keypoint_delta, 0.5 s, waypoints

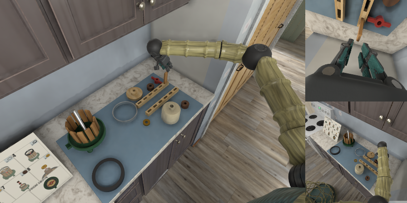R 94 736 881, 35 87 36, -72 1 70, 26. Base. Camera 923, 0 78 63, 100 0 0

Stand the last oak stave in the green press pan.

R499532498501500501501500501 B500500500
